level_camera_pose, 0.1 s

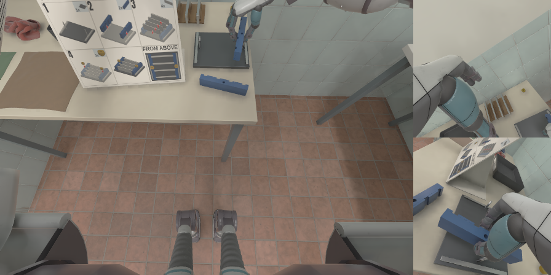R 137 457 607, 0 100 0, -98 0 21, 19, tips 22 40 153, 30 79 155, 6 80 155. L -1 -33 683, 0 100 0, 0 0 -100, 119, tips 22 14 152, 30 -130 154, 6 -130 154. Base. Head 0 69. Camera 554, 0 93 36, 100 0 0
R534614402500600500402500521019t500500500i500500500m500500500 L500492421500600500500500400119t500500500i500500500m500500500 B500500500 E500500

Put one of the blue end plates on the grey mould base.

R535610403500600499401500517004t502526491i500483494m500490496 L500492420
